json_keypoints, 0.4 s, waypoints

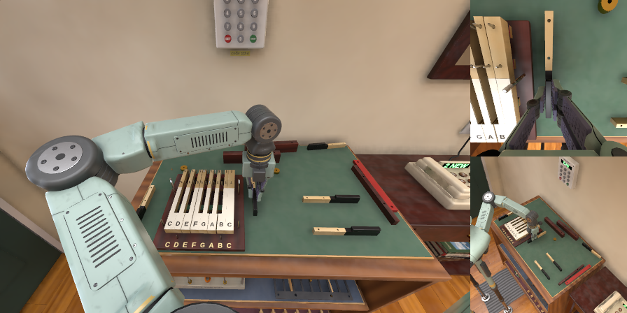R 547 -238 66, 0 0 -100, -42 -91 0, 10. Base. Camera 235 -34 519, 71 -31 -64, -40 -92 0
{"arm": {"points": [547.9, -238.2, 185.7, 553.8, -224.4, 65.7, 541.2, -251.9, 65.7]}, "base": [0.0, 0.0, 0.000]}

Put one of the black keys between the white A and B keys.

{"arm": {"points": [550.4, -227.7, 262.8, 554.3, -218.5, 142.8, 546.0, -236.7, 142.8]}, "base": [-0.1, 0.1, 0.000]}
